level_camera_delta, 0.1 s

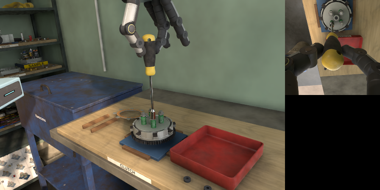R 11 64 566, 1 100 0, 77 0 64, 27, tips 0 -26 175, 30 95 176, 0 24 177, -30 108 170. Camera 371, -2 32 95, 100 7 0

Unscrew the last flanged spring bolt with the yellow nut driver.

R500501500500455501485t500513496i500500500m500480493r500500500
